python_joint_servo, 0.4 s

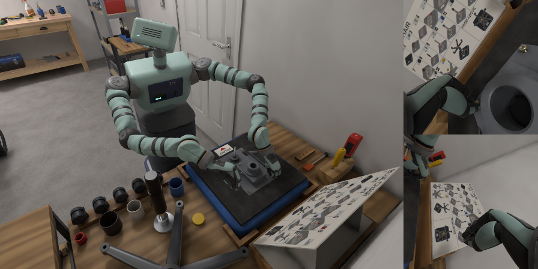R joints 86 23 -37 59 56 -44 1, 787 15 244, 57 12 -81, 53 71 47, 0, tips 10 36 103, 18 41 105, 3 42 105. L joints 95 54 -90 72 74 -64 81, 719 267 89, -2 15 -99, -99 -17 -1, 0, tips 13 -31 105, 14 -50 106, 5 -37 59. Torso joints 123. Base. Camera 1144 -261 839, -70 32 -64, 44 90 -3
right.servo_j([1.498, 0.406, -0.648, 1.032, 0.980, -0.769, 0.010])
right.gripper.move(0.000)
right.move_thumb(0.010, 0.036, 0.103)
right.move_index(0.018, 0.041, 0.105)
right.move_middle(0.003, 0.042, 0.105)
left.servo_j([1.657, 0.946, -1.576, 1.264, 1.283, -1.120, 1.419])
left.gripper.move(0.000)
left.move_thumb(0.013, -0.031, 0.105)
left.move_index(0.014, -0.050, 0.106)
left.move_middle(0.005, -0.037, 0.059)
torso.move(0.123)
base.move(0.000, 0.000, 0.000)

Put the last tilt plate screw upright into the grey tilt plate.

right.move_thumb(0.009, 0.037, 0.102)
right.move_index(0.018, 0.039, 0.105)
right.move_middle(0.003, 0.042, 0.104)
left.servo_j([1.609, 1.012, -1.518, 1.307, 1.273, -1.024, 1.548])
left.move_thumb(0.012, -0.034, 0.104)
left.move_index(0.013, -0.047, 0.105)
